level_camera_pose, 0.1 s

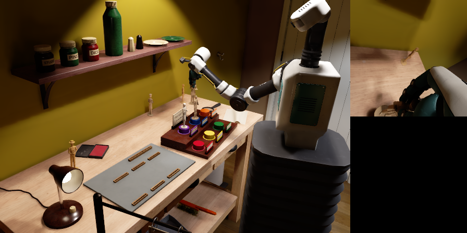R 116 568 1681, 0 100 -1, -18 1 98, 7, tips 15 32 124, 24 53 125, 7 55 125, -11 43 56, -22 42 51. Base. Camera 1684, 1 42 91, 100 -2 0
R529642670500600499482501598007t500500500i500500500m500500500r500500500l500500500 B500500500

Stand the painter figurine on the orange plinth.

R529642670500600499482501598000t500513496i499495498m499492496 B490492482
